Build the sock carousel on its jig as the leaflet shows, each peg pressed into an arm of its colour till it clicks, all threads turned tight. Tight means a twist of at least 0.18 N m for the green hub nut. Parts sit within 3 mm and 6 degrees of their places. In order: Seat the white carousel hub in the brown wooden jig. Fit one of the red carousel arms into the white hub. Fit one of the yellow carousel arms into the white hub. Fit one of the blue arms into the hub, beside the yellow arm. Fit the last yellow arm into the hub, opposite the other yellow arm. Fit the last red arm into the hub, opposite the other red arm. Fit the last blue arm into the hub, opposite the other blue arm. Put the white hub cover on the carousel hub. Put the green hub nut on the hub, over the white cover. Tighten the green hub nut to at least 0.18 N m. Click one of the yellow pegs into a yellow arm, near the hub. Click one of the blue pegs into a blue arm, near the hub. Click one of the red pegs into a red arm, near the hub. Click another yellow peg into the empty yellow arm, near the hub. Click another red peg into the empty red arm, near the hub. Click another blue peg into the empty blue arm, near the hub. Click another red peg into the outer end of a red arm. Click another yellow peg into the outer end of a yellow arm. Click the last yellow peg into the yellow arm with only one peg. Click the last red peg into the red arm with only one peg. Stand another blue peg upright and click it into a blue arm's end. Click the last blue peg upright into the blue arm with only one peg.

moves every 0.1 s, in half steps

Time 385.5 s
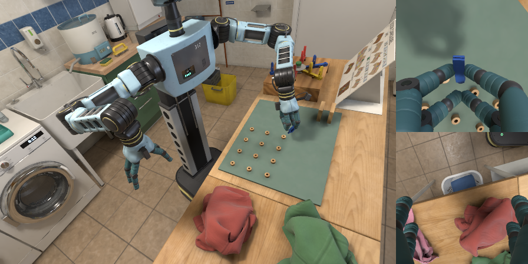C543 R438631356500600500573500568112t519434631i519566631m481566631r481434631e377599396 L569673423516595474500474404007t518509631i519485631m481494630r481505630e578612512

L470504525509524428500t500490495i500517493m500514493r500486493
L471502524511522429500t500489495i500519492m500515492r500485492
L472506526513520428500
L472510526518518428500e475498426
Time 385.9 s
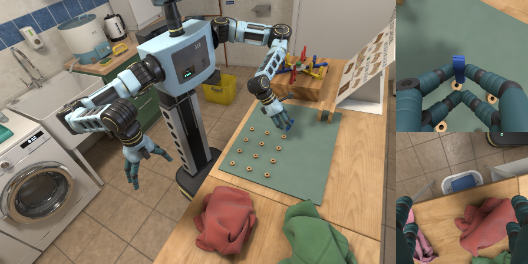C543 R438631356500600500573500568112t519434631i519566631m481566631r481434631e377599396 L566673427546585474480482404006t518508630i519486631m481494630r481505630e576612505

L472516526518516430500e468482411
L479524521517512442500e464478411
L487532515512508459500e464484426
L495526509509504476500e474494453
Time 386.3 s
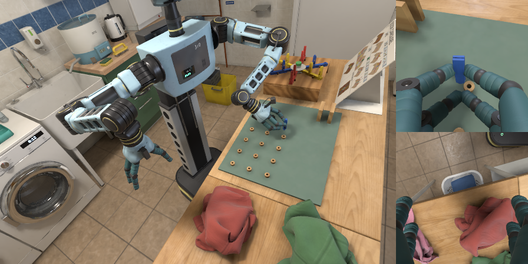C543 R438631356500600500573500568112t519434631i519566631m481566631r481434631e377599396 L562677430574562476467502406006t518508630i519486631m481494630r481505630e571610491

hold
Lt500491496i500516493m500512494r500487493
Lt500494498i500511496m500507497r500493497
Lt500496499i500509497m500505498r500494498
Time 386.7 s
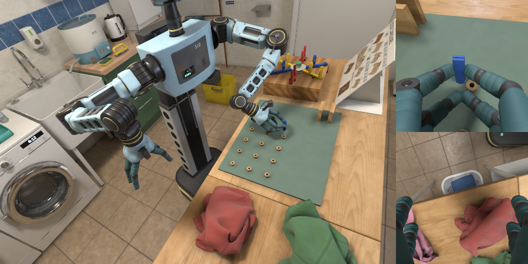C543 R438631356500600500573500568112t519434631i519566631m481566631r481434631e377599396 L562679431577559476467506406006t518508631i519486631m481494630r481505630e569609489

Lt500495498r500494497
L498500501
L498504496498502501500e496492491
L497506493e494490487
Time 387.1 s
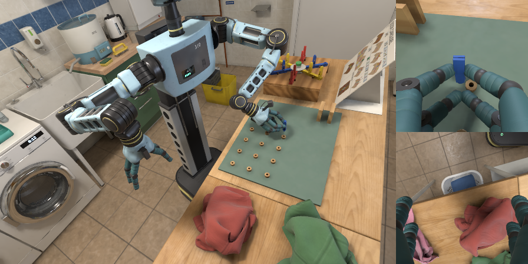C543 R438631356500600500573500568112t519434631i519566631m481566631r481434631e377599396 L561679431577559476466506406007t518509631i519485631m481494630r481506630e569609488

L495508489498502501500e489490481
L494510487498502501500e490492483
L494508487498504501500
L496508491
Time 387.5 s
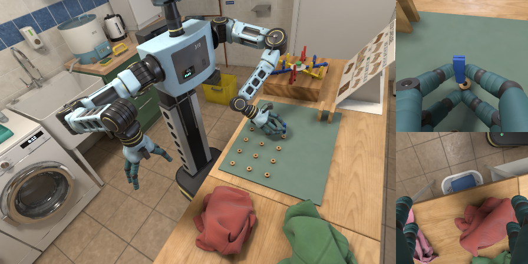C543 R438631356500600500573500568112t519434631i519566631m481566631r481434631e377599396 L561681428576559475465505406007t518509631i519485631m481494630r481506630e567608485

L498508496
L500510500
L499512503
L499514503
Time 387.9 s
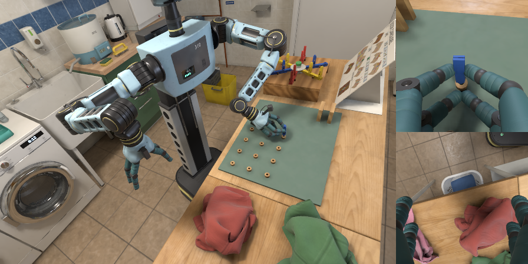C543 R438631356500600500573500568112t519434631i519566631m481566631r481434631e377599396 L560683427576559474464504407007t518509631i519485631m481494630r481506630e567609485

L499516503
L499514503
hold
L501504502
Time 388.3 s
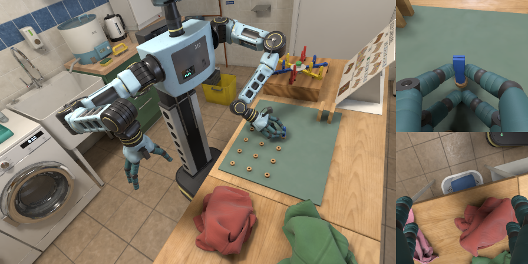C543 R438631356500600500573500568112t519434631i519566631m481566631r481434631e377599396 L560685427576559474464504407007t518509631i519485631m481494630r481506630e566610484

hold
hold
hold
Lt500497499i500505499m500503499r500497499
Lt500501500i500501500m500499500r500501500
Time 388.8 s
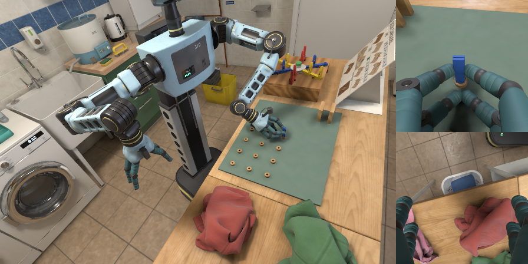C543 R438631356500600500573500568112t519434631i519566631m481566631r481434631e377599396 L560685427576559474464504407008t519509631i519485632m481494630r481506630e566610484

Lt500502500i500498500m500498500r500502500
Lt500504500i500496500m500496500r500504500
Lt500511500i500490499m500489500r500512500
L499498503m500488500r500512500
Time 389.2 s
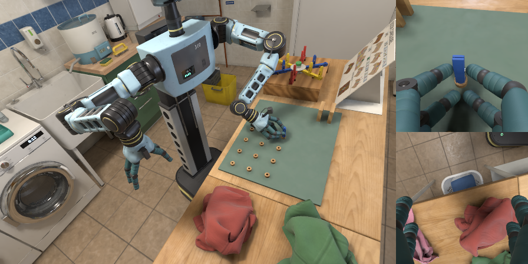C543 R438631356500600500573500568112t519434631i519566631m481566631r481434631e377599396 L560685427576560474464504407018t519514631i519480632m481489631r481511631e566610484

Li500497499
Li500502500r500505500
hold
hold
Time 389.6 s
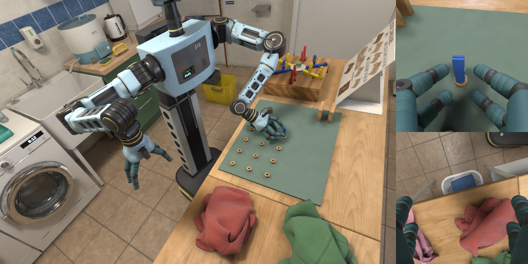C543 R438631356500600500573500568112t519434631i519566631m481566631r481434631e377599396 L560685427576560474464504407027t519521631i519478631m481480631r481520631e566610484

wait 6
L495494504
L484486509
L473476512
L464470517
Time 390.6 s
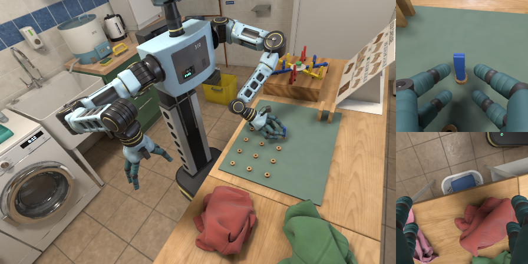C543 R438631356500600500573500568112t519434631i519566631m481566631r481434631e377599396 L558683428576560473464504407026t519521631i519479631m481480631r481521631e566610484

L466462513t500498500i500504499m500502500r500498500
L478452510501500502500t500494498i500510497m500508498r500492498e500460491
L495450504505500515500t500498499i500504499m500502499r500497499e515444509
L512454501513500534500t500494499i500509498m500508498r500491498e531440534
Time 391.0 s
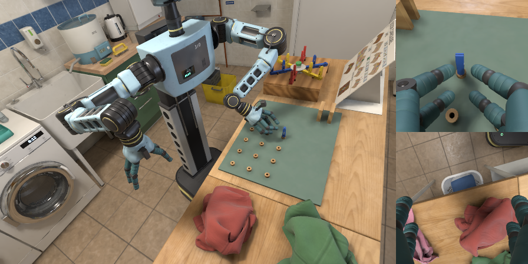C543 R438631356500600500573500568112t519434631i519566631m481566631r481434631e377599396 L554676429574561474464504407016t519517630i519485630m481484630r481516630e566604483

L519464498520500553500t500501501i500497501m500498501r500502501
L523472498522500563500e544476572
L522478496524500566500m500496502e539490570
L524482495522500567500i500497501
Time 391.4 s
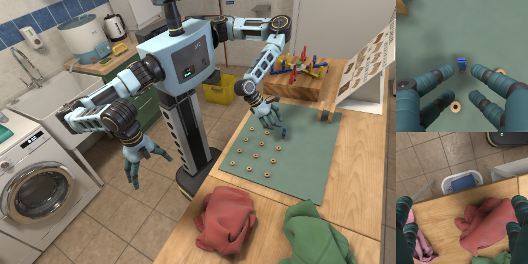C543 R438631356500600500573500568112t519434631i519566631m481566631r481434631e377599397 L556671429550585483463504407018t519518631i519483630m481483630r481517630e574598494

L524486495522502567500
L524486495521502565500
L522496496519502560500
L516508497514500549500
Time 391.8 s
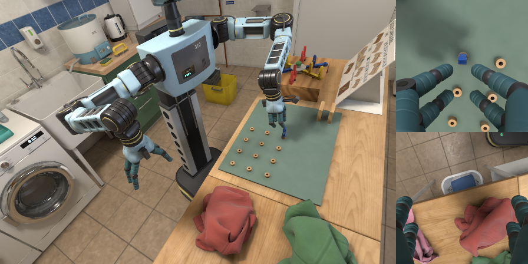C543 R438631356500600500573500568112t519434631i519566631m481566631r481434631e377599397 L560670428515599496461502408020t519518631i519482631m481482631r481518631e577599501

L511514499509500533500
L505512502
hold
hold
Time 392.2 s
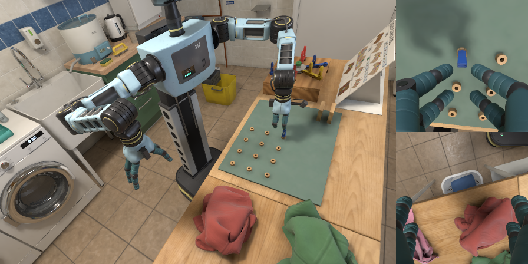C543 R438631356500600500573500568112t519434631i519566631m481566631r481434631e377599397 L561672428500600500460500408020t519518631i519482631m481482631r481518631e577602502

L499500503500500500500
hold
hold
L499516503
L500534504t500496500i500505500m500505500r500496500
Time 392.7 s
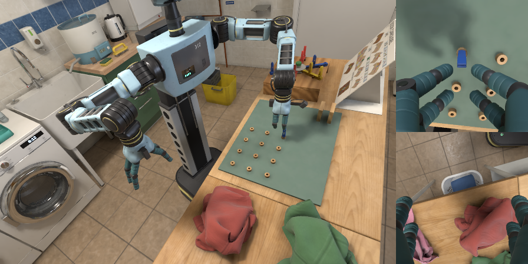C543 R438631356500600500573500568112t519434631i519566631m481566631r481434631e377599397 L560673428500600500460500408020t519518631i519482631m481482631r481518631e577602501

L500546504
L501544502t500495500i500505500m500505500r500496500
L499530503t500495500i500505500m500505500r500496500
Lt500495500i500505500m500505500r500496500
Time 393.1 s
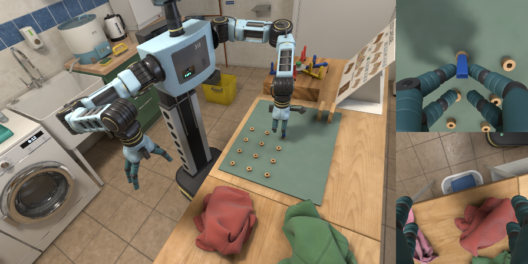C543 R438631356500600500573500568112t519434631i519566631m481566631r481434631e377599397 L560680428500600500460500408010t519513631i519487631m481487631r481513631e576605500

L500504504t500501500i500500499m500505500r500496500
Lt500501500i500500499m500505500r500496501
Lm500505500r500496501
Lm500504500r500495500
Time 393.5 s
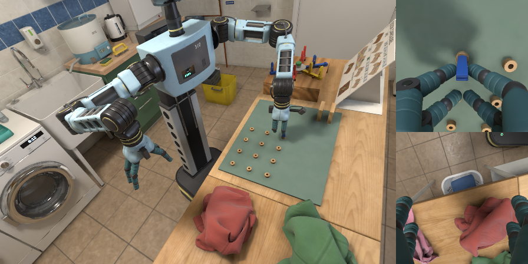C543 R438631356500600500573500568112t519434631i519566631m481566631r481434631e377599397 L560680428500600500460500408011t519513631i519487631m481493631r481509631e576605501

Lt500494498i500507498m500507497r500493497
Lt500483492i500524488m500523486r500477486
Lt500474484i500537475m500536471r500465472
Lt500472482i500540469m500538466r500462467
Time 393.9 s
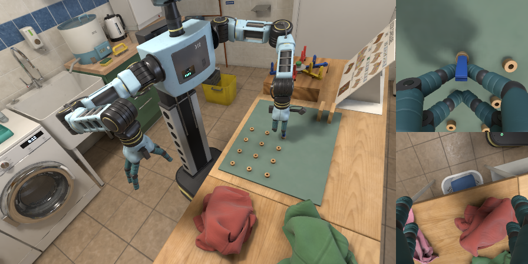C543 R438631356500600500573500568112t519434631i519566631m481566631r481434631e377599397 L560680428500600500460500408005t519510630i519489630m481496630r481506630e576605501

Lt500473483m500538467
Lt500474484i500540469r500463468
hold
hold
L502476504
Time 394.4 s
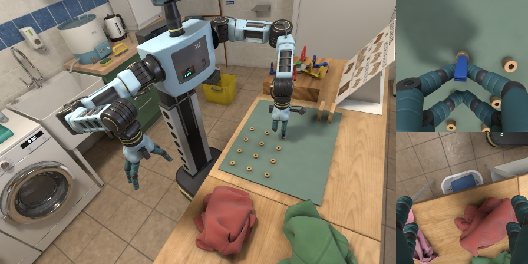C543 R438631356500600500573500568112t519434631i519566631m481566631r481434631e377599397 L560680428500600500460500408005t519510629i519489630m481496630r481505630e576605501

L503454507
L517440523500498500500
L533438544500496500500
L560440574501492502500
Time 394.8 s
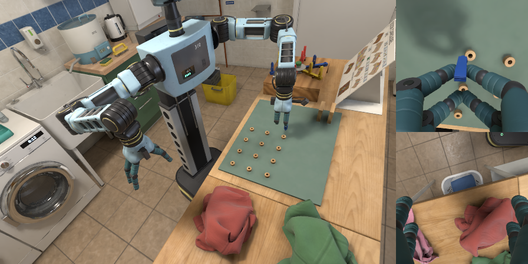C543 R438631356500600500573500568112t519434631i519566631m481566631r481434631e377599397 L563672431500600500461500408005t519510629i519489630m481496630r481505630e578602505

L581442599501490502500
L593444616501488502500
L597444621500488500500
L598444622502488499500e495476619
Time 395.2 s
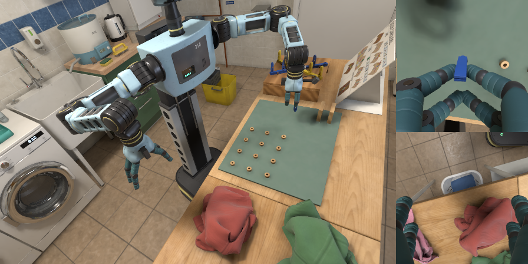C543 R438631357500600500573500568112t519434631i519566631m481566631r481434631e377599397 L577662448500600499467499406005t519510629i519489630m481496630r481505630e581598525

L598444622502486499500e488478613
L600444622503486501500
L601444623503486501500
L601444623503488501500
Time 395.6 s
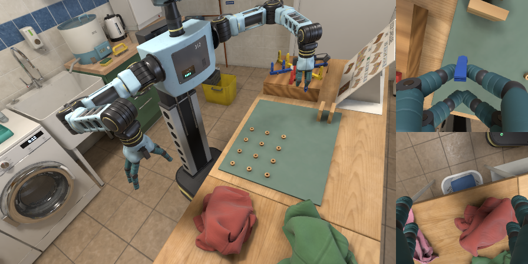C543 R438631357500600500573500568112t519434631i519566631m481566631r481434631e377599396 L597652471500600499476499403005t519510629i519489630m481496630r481505630e578595544

L599446624502488499500t500475485i500540468
L598444622502486499500
L599446624502486499500
L601450623502486499500
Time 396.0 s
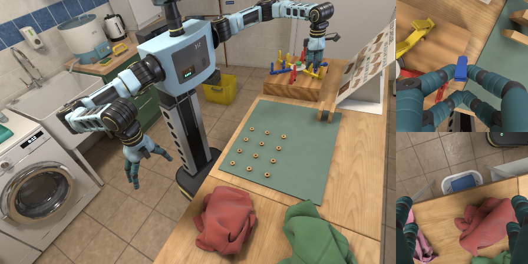C543 R439631357500600500573500568112t519434631i519566631m481566631r481434631e377599396 L614642492500600499483499401005t519510629i519489630m481496630r481505630e574595556

L601460625502486499500
L602480627502486499500
L603500629502486499500
L601518625502488499500
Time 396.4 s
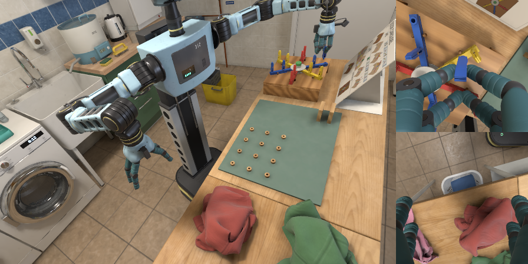C543 R439631357500600500573500568112t519434631i519566631m481566631r481434631e377599396 L631639513499600499491499400005t519510629i519489630m481496630r481505630e572595560

L594530618501488497500
L574552594503490497500
L551570567
L527576536503496497500
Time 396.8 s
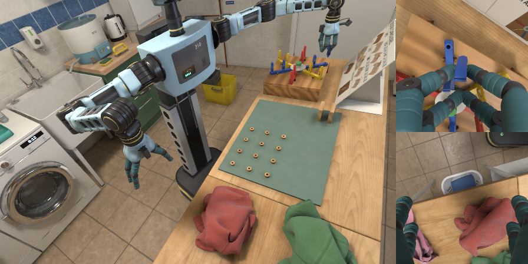C543 R439631357500600500573500568112t519434631i519566631m481566631r481434631e377599396 L644649527499600499497499400005t519510629i519489630m481496630r481505630e573596557

L510568517
L502544508
L499522503
hold
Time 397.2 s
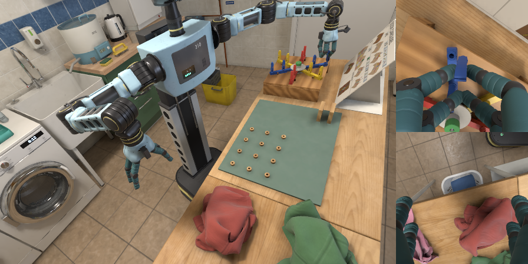C543 R439631357500600500573500568112t519434631i519566631m481566631r481434631e377599396 L645656529500600500497500400005t519510629i519489630m481496630r481505630e573598557

L498500501
Li500541467
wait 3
L496498500
hold
hold
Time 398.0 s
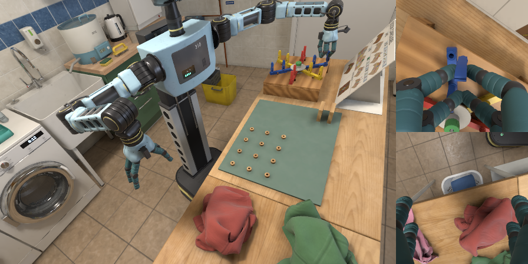C543 R439631357500600500573500568112t519434631i519566631m481566631r481434631e377599396 L644656529500600500497500400005t519510629i519489630m481496630r481505630e573598557

hold
L499502507502500499500
L499504516506500499500
L499506522508500498500
L497506523508500498500
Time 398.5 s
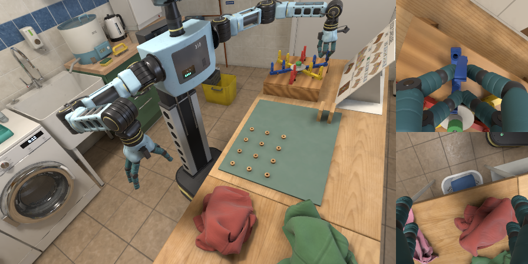C543 R439631357500600500573500568112t519434631i519566631m481566631r481434631e377599396 L644657531500600503497503400005t519510629i519489630m481496630r481505630e573598558

L497506517505500498500
L498506510504500498500
hold
L498504501t500476486i500541466
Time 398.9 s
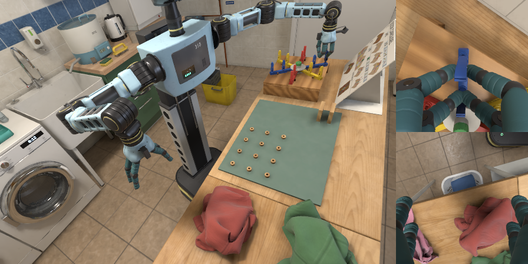C543 R439631357500600500573500568112t519434631i519566631m481566631r481434631e377599396 L644658533501600505497505400005t519510629i519489630m481496630r481505630e573598558

L498508501
L498514501
L498518501
L498520501
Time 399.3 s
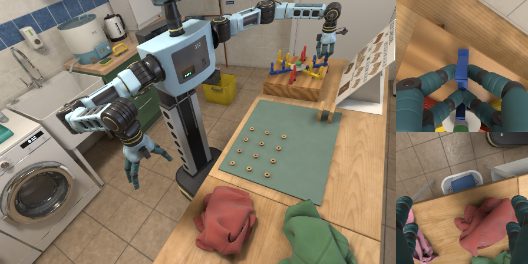C543 R438631357500600500573500568112t519434631i519566631m481566631r481434631e377599396 L644659533502600505497505400005t519510630i519489630m481496630r481505630e573598558

L498524501
L501526502
L502524504
hold
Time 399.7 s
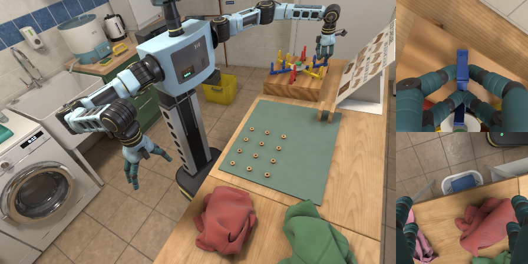C543 R438631356500600500573500568112t519434631i519566631m481566631r481434631e377599396 L644661532502600505498505400005t519511630i519490629m481496630r481505630e573599558

Lt500473483i500538471
hold
hold
L502518504
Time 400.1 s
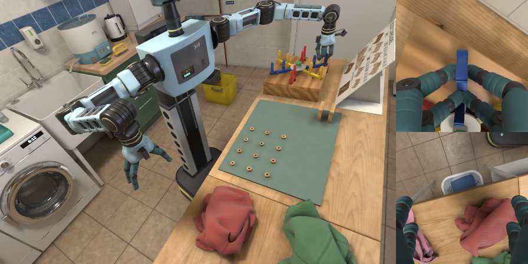C543 R438631356500600500573500568112t519434631i519566631m481566631r481434631e377599396 L644661532503600505498505400004t519510629i519489629m481496630r481505630e573599558

L499522503
hold
hold
L502520504
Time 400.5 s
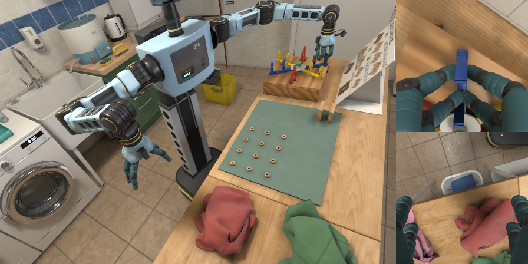C543 R438631356500600500573500568112t519434631i519566631m481566631r481434631e377599396 L644661532503600505498505400004t519509629i519489630m481496630r481505630e573599558

hold
hold
L502510504
L502500504
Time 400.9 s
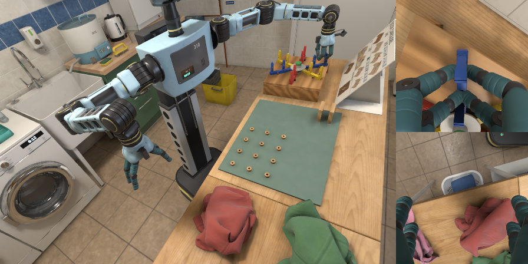C543 R438631356500600500573500568112t519434631i519566631m481566631r481434631e377599396 L644661532503600505498505400005t519509628i519489630m481496630r481505630e573599558

L502494504
L501492502
L499492503
hold
